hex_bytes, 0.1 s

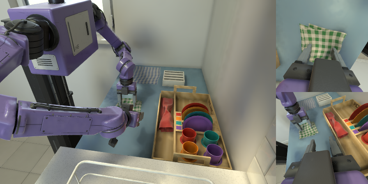R -23 448 539, 29 53 79, 94 0 -35, 48. L -69 557 761, -1 100 -7, -98 0 18, 68. Base. Camera 1405, -1 54 84, 100 2 0

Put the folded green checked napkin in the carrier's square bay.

8008008008008008007D27FE80082580080080047F800800800
